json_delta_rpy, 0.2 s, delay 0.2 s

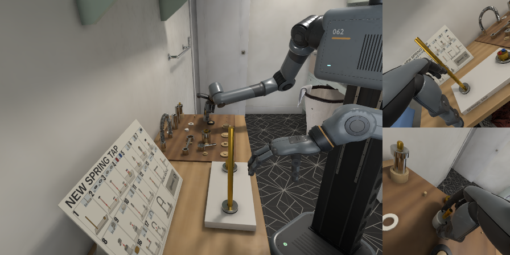R 246 -682 39, 14 -10 -98, -56 -83 0, 20, tips 17 21 124, 26 71 125, 6 44 75, -13 40 67. L 541 46 185, 19 -18 -97, -68 69 -26, 96, tips 17 13 122, 29 -106 123, 6 -107 125, -18 -107 121. Base. Camera 983 374 570, -46 -78 -42, -85 53 -6

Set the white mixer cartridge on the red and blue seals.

{"right": {"grip": 0.03, "thumb": {"thumb_x": 0.8, "thumb_y": 5.8, "thumb_z": -1.8}, "index": {"index_x": -1.1, "index_y": -4.5, "index_z": -2.7}, "middle": {"middle_x": 0.0, "middle_y": 0.0, "middle_z": -2.1}, "ring": {"ring_x": 0.1, "ring_y": 0.0, "ring_z": -2.1}}}
